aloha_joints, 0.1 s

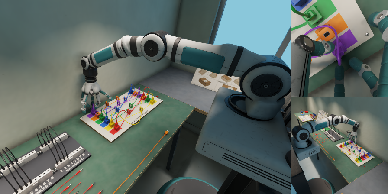R joints -2 79 39 9 67 3, 771 67 832, -8 14 -99, 99 -7 -9, 36, tips 0 -27 145, 74 -24 147, 15 21 147, -15 21 146, -112 -36 129. Torso joints 735. Base. Camera 162 532 1367, 41 -74 -54, -85 -52 7
[-0.043, 1.371, 0.680, 0.158, 1.171, 0.050, 0.23, 0.000, -0.027, 0.145, 0.074, -0.024, 0.147, 0.015, 0.021, 0.147, -0.015, 0.021, 0.146, -0.112, -0.036, 0.129, 0.735, 0.000, 0.000, 0.000]

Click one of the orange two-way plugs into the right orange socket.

[-0.042, 1.372, 0.679, 0.158, 1.171, 0.050, 0.25, 0.000, -0.026, 0.147, 0.074, -0.024, 0.147, 0.017, 0.023, 0.147, -0.017, 0.023, 0.146, -0.111, -0.036, 0.130, 0.735, 0.000, 0.000, 0.000]
